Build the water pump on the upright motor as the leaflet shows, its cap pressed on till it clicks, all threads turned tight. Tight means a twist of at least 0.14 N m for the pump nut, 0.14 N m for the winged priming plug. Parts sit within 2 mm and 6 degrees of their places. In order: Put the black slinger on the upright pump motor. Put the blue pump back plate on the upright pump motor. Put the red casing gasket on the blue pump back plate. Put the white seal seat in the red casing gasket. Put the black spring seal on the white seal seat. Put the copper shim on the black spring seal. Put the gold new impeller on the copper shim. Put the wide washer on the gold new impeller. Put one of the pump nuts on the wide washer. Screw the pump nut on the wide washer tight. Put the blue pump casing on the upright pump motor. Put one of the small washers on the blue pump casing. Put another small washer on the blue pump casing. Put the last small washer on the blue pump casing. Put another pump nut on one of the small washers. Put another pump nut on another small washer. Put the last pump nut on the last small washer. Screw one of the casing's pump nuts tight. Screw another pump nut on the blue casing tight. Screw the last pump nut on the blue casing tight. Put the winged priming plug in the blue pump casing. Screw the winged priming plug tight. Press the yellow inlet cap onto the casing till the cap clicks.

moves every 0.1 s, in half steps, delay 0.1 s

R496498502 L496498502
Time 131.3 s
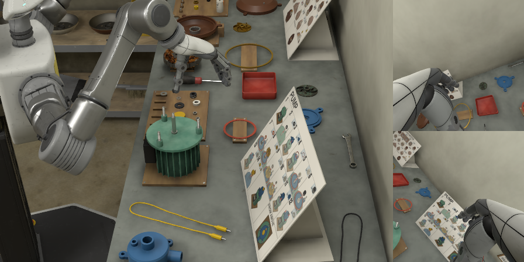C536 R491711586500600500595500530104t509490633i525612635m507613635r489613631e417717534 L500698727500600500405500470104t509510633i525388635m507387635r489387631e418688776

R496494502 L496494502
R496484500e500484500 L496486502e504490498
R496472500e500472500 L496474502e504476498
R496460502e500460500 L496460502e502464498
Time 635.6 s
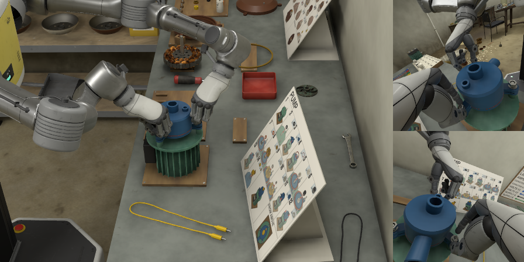C536 R460771618510597520594497465009t516533634i517569635m507547580r489543571e415700532 L488771632480598507548503587001t516463634i517438635m507453577r490457568e443715699

Lt500488497i502513496m500500498
L496502504500504500500t501487496i503514495r500499498
L496502504500510500500t501486495i503515494
L496502502500514500500t501485495i503517494m500500499
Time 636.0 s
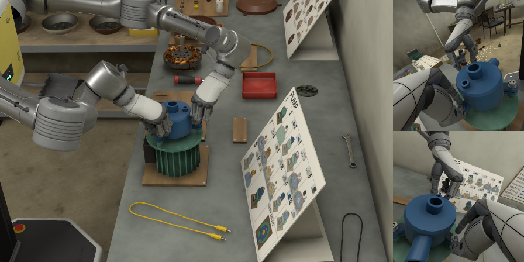C536 R460771618510597520594497465009t516533634i517569635m507547580r489543571e415700532 L488771632480598508552504585000t517462634i518438635m507452575r489455566e442714697

L494502502500516500500t501484495i502518493
L494502502500518498500t501483494i502519493m500500498r500500499
L494502502500518498500t501481493i503520492
L494502504502514500500t501480493i504521491
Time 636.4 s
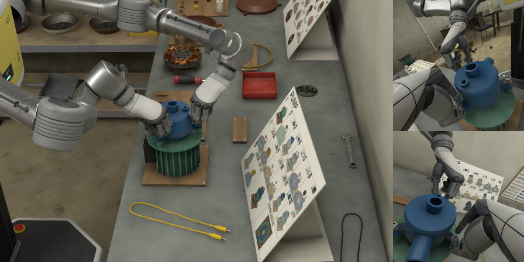C536 R460771618511597520594497465009t516533634i517569635m507547580r489543571e415700532 L488771632481598510561504579000t517462634i517438635m507452573r490455565e441713687

L492504504t501481493
Lt501491497i502511496
Lt500500499i499500500
Lt500501500i500499500
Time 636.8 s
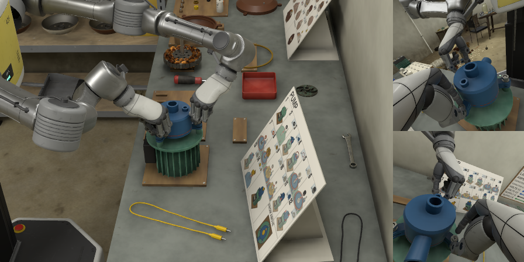C536 R460771618510597520594497465009t516533634i517569635m507547580r489543571e415700532 L488771632481598511563504578001t516462634i517437635m507452573r490455565e439711682

Li500499500
Lt500501500i500499500
L492502504t500501500i500498500
Lt499504500i499495500
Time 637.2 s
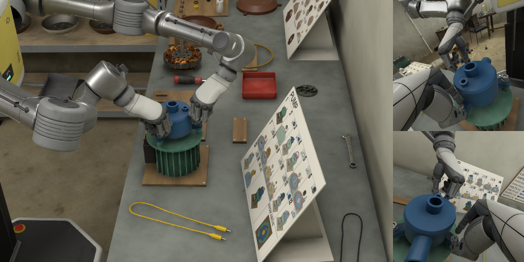C536 R460771618510597520594497465009t516533634i517569635m507547580r489543571e415700532 L488771632481598511563503577004t516464634i517436635m507452573r490455565e439711682

Lt499505500i499495500
Li499495500
Li499497500
L490496504t500499500i499499500
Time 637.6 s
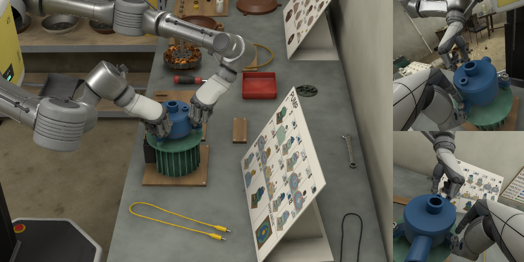C536 R460771618510597520594497465009t516533634i517569635m507547580r489543571e415700532 L488772632481598511563503577011t515469634i516431635m507452573r490455565e439712682

L490492504m500500502r500501503
L492492504i500501500r500501504
L492494506m500499504r500501505
Lm500500502
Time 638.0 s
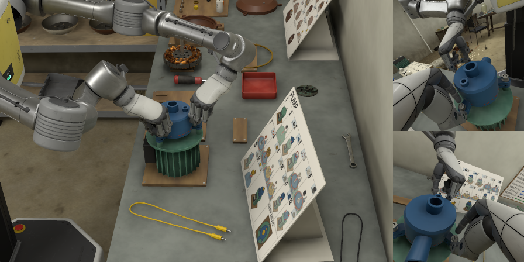C536 R460771618510597520594497465009t516533634i517569635m507547580r489543571e415700532 L488771632481598511563503577009t516467634i516431635m507452575r490457569e439711681

Lm500500502r500500502
Lm500500502
Lm500500502
Lm500500502r500500501
Lm500500502
L490498506
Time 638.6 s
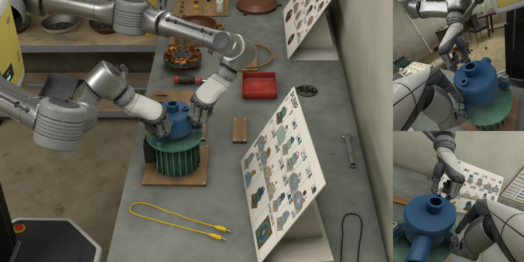C536 R460771618510597520594497465009t516533634i517569635m507547580r489543571e415700532 L488771632481598511563503577009t516467634i516431635m507452579r490457571e439711682

Lm500500501
hold
hold
L494496504498480500500
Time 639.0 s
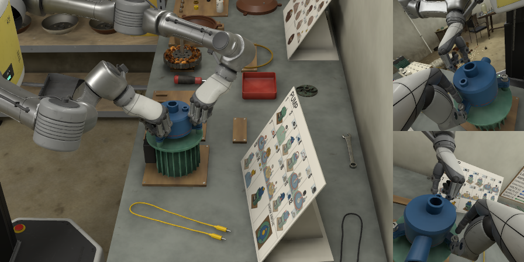C536 R460771618510597520594497465009t516533634i517569635m507547580r489543571e415700532 L488771632481598511563503577009t516467634i516431635m507453580r490457572e440712683

L494496506498464500500i500501500e522514610
L492498512498472500500t500497500i500504500
hold
Li500505500
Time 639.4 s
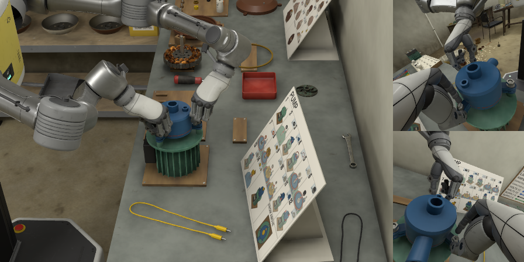C536 R460771618510597520594497465009t516533634i517569635m507547580r489543571e415700532 L488771633480598508549503587006t516465634i517433636m507453580r490457572e443713699

Lt500497501i500501500
hold
L496498504t500501500i500501500
Lt500494498i501509498m500501499r500500499
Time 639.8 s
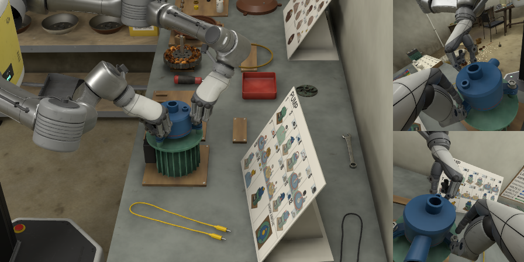C536 R460771618510597520594497465009t516533634i517569635m507547580r489543571e415700532 L488771633480598507549504587003t516463635i517435636m507452580r490457572e443713699

Lt500495498m500501498r500500497
L496500502t501493498i502510497m500500497
Lt501492498i502509497m500500497r500500497
L496502504t501490497i502510497m500500497r500500497
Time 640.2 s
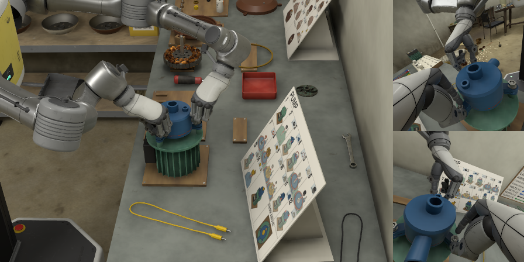C536 R460771618510597520594497465009t516533634i517569635m507547580r489543571e415700532 L487771632480598507549504587001t516463634i518438635m507453577r490457568e443713699

Lt501489497i502511497m500500497
Lt501488497i502512496m500500497r500499498
L496502504500502500500t501487496i502514495
L496502504500510500500t502486495i502515494
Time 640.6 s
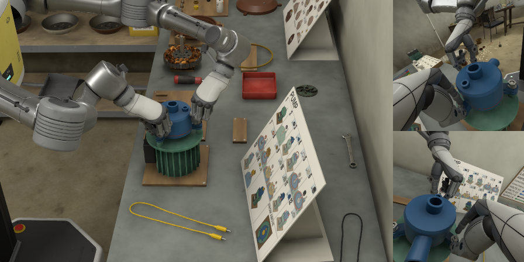C536 R460771618510597520594497465009t516533634i517569635m507547580r489543571e415700532 L488771632480598507550504586000t517462634i518438636m507453573r490456566e443713699

L496502502500518500500t502485495i502517494
L496502502500522500500t502484494i503518493
L494502502500522500500t502483494i503519493
Lt502482494i503521492r500500499
